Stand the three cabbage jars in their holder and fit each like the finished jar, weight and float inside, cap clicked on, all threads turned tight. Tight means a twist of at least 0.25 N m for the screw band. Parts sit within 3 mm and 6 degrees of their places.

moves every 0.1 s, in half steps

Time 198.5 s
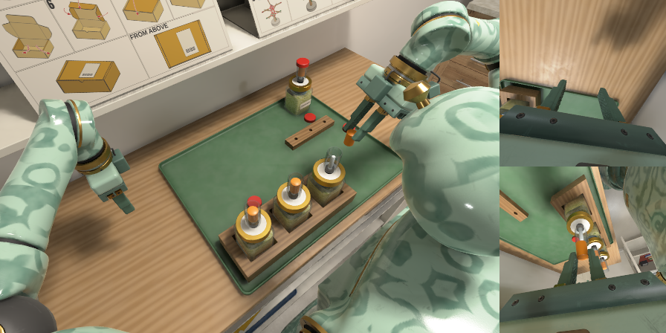C552 R550603349454587482536500407021e638580383 L427621323500600500441500580060e438571252

R486502493
R470504488
R467506486
R472506488
R486514493
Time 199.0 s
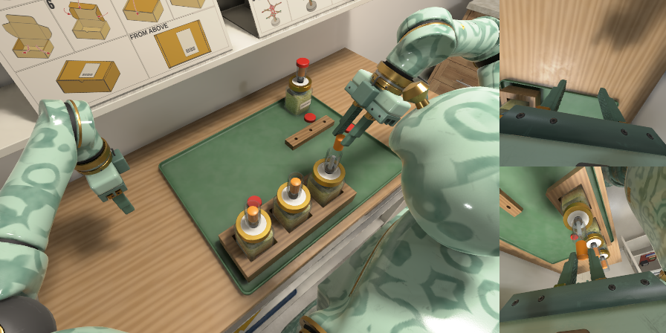C552 R543604346454587482536500407021e631578386 L426621323500600500441500580060e438571252

R497526497
R500532500
R502530501
R502518501
hold
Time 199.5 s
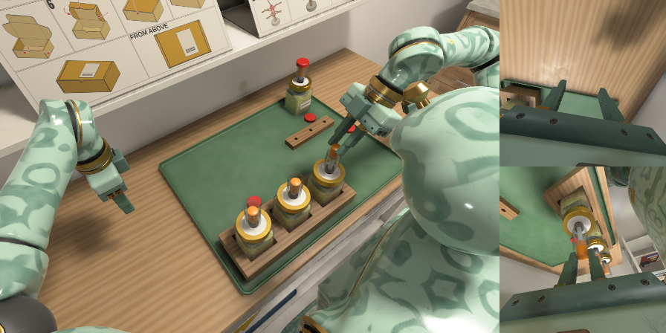C552 R543611346454587482536500407021e631581386 L427621323500600500441500580060e438571252

hold
R501498498
R501498498502500501509
hold
R501500498500500500500
hold
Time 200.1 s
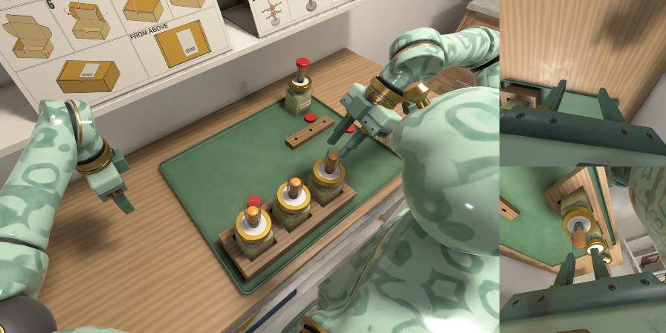C552 R543611346454587482536500407030e631581386 L427621323500600500441500580060e438571252

hold
R500498500
hold
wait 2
R501486498
R503476503
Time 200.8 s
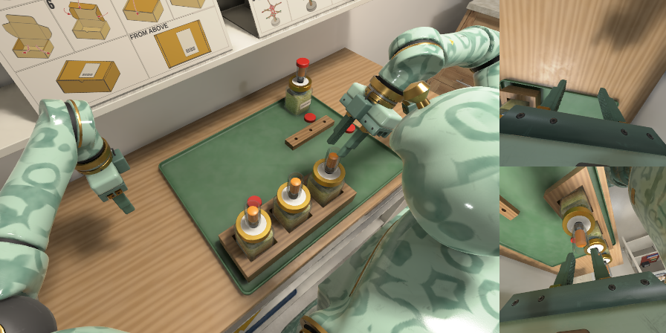C552 R543611346454587482536500407030e631581386 L427621323500600500441500580060e438571252

R515486531501498496500
R525504562503494491529
R536528580506492487500
R540550586508490484500
R541562584509490480500
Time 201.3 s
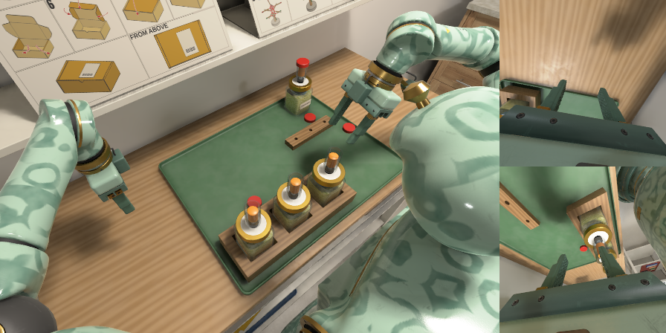C552 R550614362463591483542500409059e639584384 L427621323500600500441500580060e438571252

R541566582512490479500e518510496
R542570580514490479500e513508494
R543568583514488477500
R543566583514488477500
R541566584514488479500
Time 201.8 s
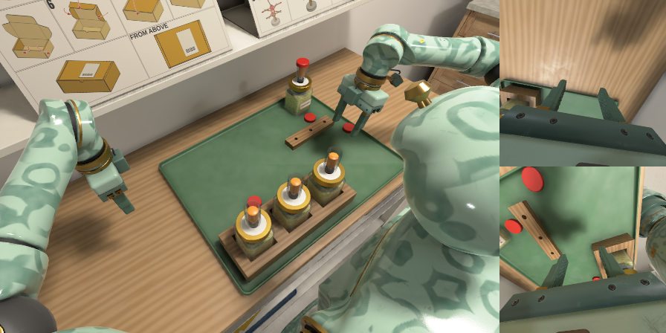C552 R561632384483598489551500414059e642588383 L427621323500600500441500580060e438571252

R543564585514490479500
R545562583515490482500
R548562582512492485500
R549558578510494489500
R545550566506496494500
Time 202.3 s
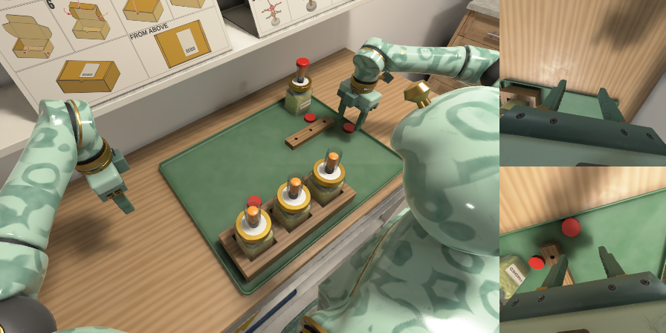C552 R574650406498600498558499419059e643591383 L427621323500600500441500580060e438571252

R537540553505498498500
R523524531
R509508511503500499500
R501500503
hold
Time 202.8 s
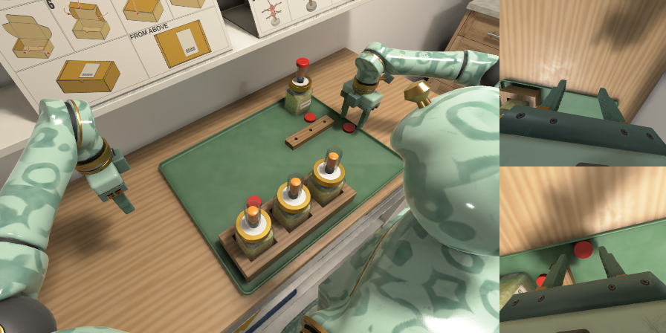C552 R579655414500600500559500419059e644593383 L427621323500600500441500580060e438571252

hold
hold
R501518498
R501536498500500500490
R501536498
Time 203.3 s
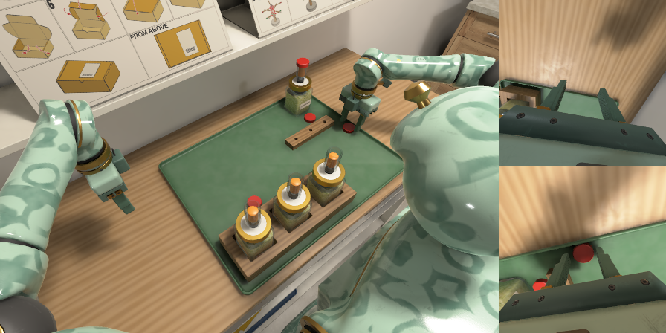C552 R579660414500600500559500419049e644595383 L427621323500600500441500580060e438571252

R500526500
R500512500
R501504498
hold
R501498498500500500460
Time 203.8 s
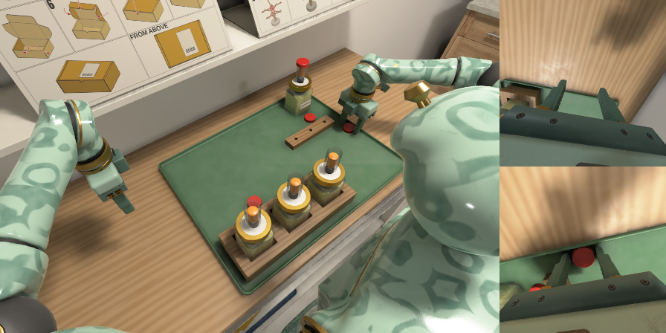C552 R579663414500600500559500419049e644596383 L427621323500600500441500580060e438571252

R500498500500500500460
R500498500500500500460
R501500498500500500490
R501494498500500500490
R499464496500500500490
R496434486
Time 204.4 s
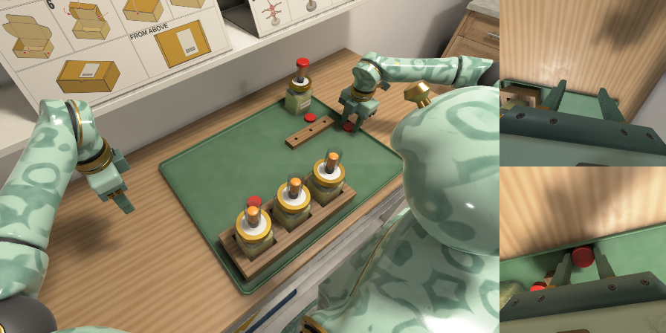C552 R579660414500600500559500419040e644595383 L427621323500600500441500580060e438571252

R484424461e503470497
R474430436e494468500
R469432426
R467432423
R468434421
